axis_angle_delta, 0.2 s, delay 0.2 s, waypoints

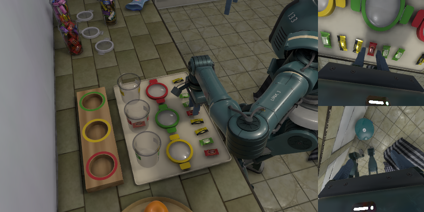R 371 -190 194, 0 0 -100, 0 -100 0, 110. L 319 310 39, -1 1 -100, 69 -73 -1, 31. Base. Camera 146 897 772, 31 -56 -77, -88 -48 0

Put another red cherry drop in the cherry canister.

left position: 0.1 -0.1 -1.1; gripper: 3.5
base: 0.0 0.0 0.0
